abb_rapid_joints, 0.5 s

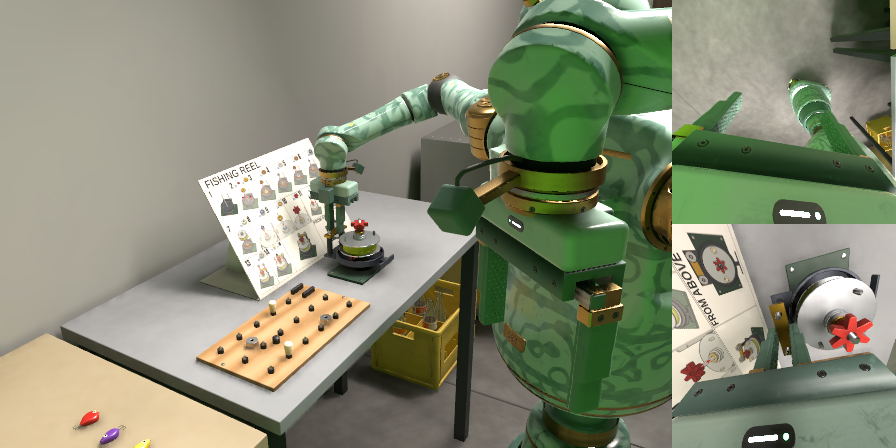R joints 83 105 -99 98 -112 81 109, 264 -613 98, 0 0 -100, -64 76 0, 17. L joints -3 133 18 105 164 -102 55, 390 372 401, 0 0 -100, 0 -100 0, 110. Torso joints 365. Base. Camera 639 707 670, -25 -89 -38, -96 29 -4
T_ROB_R: MoveAbsJ [83.2,105.1,-99.5,98.0,-112.5,80.6,109.4], vmax, fine, tool0;
T_ROB_R: g_MoveTo 16.9;
T_ROB_L: MoveAbsJ [-3.1,132.5,18.1,104.8,163.8,-102.1,55.0], vmax, fine, tool0;
T_ROB_L: g_MoveTo 110.0;
Set_torso [365.4];
Set_base [0.0,0.0,0.0];

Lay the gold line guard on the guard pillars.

T_ROB_R: MoveAbsJ [83.1,104.4,-99.6,97.6,-112.4,80.4,109.7], vmax, fine, tool0;
T_ROB_R: g_MoveTo 7.2;
T_ROB_L: MoveAbsJ [-3.2,132.6,18.1,104.7,163.8,-102.1,54.9], vmax, fine, tool0;
Set_base [0.0,-0.1,0.0];
